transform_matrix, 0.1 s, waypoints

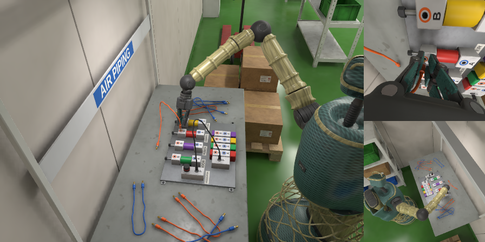R 718 -406 86, 23 32 -92, -83 56 -2, 13. Base. Camera 881 756 1078, -11 -76 -64, -98 17 -4
matrix: -0.508 -0.830 0.230 0.718 -0.768 0.557 0.316 -0.406 -0.390 -0.016 -0.921 0.086; gripper: 0.013
base: 0.000 0.000 0.000

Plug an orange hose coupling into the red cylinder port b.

matrix: -0.508 -0.830 0.231 0.718 -0.768 0.557 0.315 -0.406 -0.391 -0.017 -0.920 0.071; gripper: 0.000
